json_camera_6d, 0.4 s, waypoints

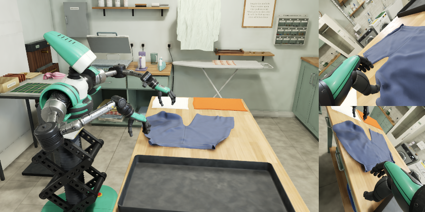R -110 136 1365, 0 93 37, 83 -20 52, 60, tips 15 9 124, 21 84 126, 4 84 125, -12 85 122, -27 83 111. L 52 -15 1740, 23 92 30, -93 12 34, 55, tips 15 -11 124, 21 -82 125, 4 -82 125, -13 -83 121, -27 -85 109. Base. Camera 879, 0 -93 -37
{"right": {"position": [-0.110, 0.136, 1.365], "rotation": [-0.553, -0.307, 0.775, 0.833, -0.201, 0.515], "gripper": 0.060, "thumb": [0.015, 0.009, 0.124], "index": [0.021, 0.084, 0.126], "middle": [0.004, 0.084, 0.125], "ring": [-0.012, 0.085, 0.122], "little": [-0.027, 0.083, 0.111]}, "left": {"position": [0.052, -0.015, 1.740], "rotation": [-0.282, 0.362, -0.889, -0.931, 0.120, 0.344], "gripper": 0.055, "thumb": [0.015, -0.011, 0.124], "index": [0.021, -0.082, 0.125], "middle": [0.004, -0.082, 0.125], "ring": [-0.013, -0.083, 0.121], "little": [-0.027, -0.085, 0.109]}, "base": [0.000, 0.000, 0.000]}

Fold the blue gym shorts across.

{"right": {"position": [-0.043, 0.147, 1.436], "rotation": [-0.086, -0.364, 0.927, 0.996, -0.031, 0.080], "gripper": 0.060, "thumb": [0.015, 0.009, 0.125], "index": [0.021, 0.084, 0.126], "middle": [0.004, 0.083, 0.125], "ring": [-0.012, 0.085, 0.122], "little": [-0.027, 0.087, 0.110]}, "left": {"position": [-0.096, 0.044, 1.724], "rotation": [-0.357, 0.346, -0.868, -0.931, -0.057, 0.361], "gripper": 0.055, "thumb": [0.015, -0.011, 0.124], "index": [0.021, -0.081, 0.125], "middle": [0.004, -0.082, 0.125], "ring": [-0.013, -0.083, 0.121], "little": [-0.027, -0.085, 0.109]}, "base": [0.000, 0.000, 0.000]}
